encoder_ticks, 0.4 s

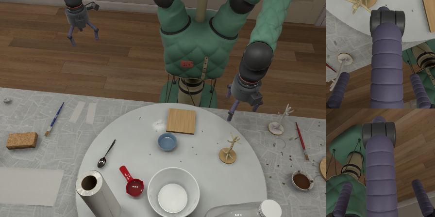R joints 40 -12 22 100 -18 58 -32, 316 -501 222, 0 0 -100, 0 -100 0, 102. L joints -10 38 4 71 -21 72 17, 625 137 231, 0 0 -100, 0 -100 0, 102. Torso joints 156. Camera 1191 -59 966, -59 -6 -81, -12 99 1
2503,1911,2301,3181,1844,2712,1682,102,1933,2475,2098,2853,1811,2868,2246,102,156

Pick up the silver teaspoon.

2500,1908,2296,3178,1846,2722,1682,102,1930,2473,2097,2847,1812,2878,2245,102,140
